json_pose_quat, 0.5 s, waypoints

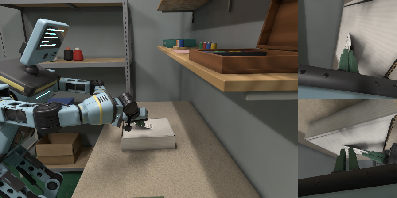R 708 -125 141, 27 62 -73, -96 19 -20, 8. L 672 -10 110, 93 5 -38, -37 -2 -93, 0. Base. Camera 736 -1146 561, 1 96 -27, 100 -1 -1
{"right": {"position": [0.708, -0.125, 0.141], "rotation": [0.331, -0.619, 0.695, 0.154], "gripper": 0.008}, "left": {"position": [0.672, -0.010, 0.110], "rotation": [0.405, -0.602, 0.570, -0.385], "gripper": 0.000}, "base": [0.000, 0.000, 0.000]}

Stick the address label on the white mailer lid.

{"right": {"position": [0.726, -0.072, 0.119], "rotation": [0.333, -0.574, 0.699, 0.269], "gripper": 0.000}, "left": {"position": [0.667, -0.010, 0.096], "gripper": 0.003}}
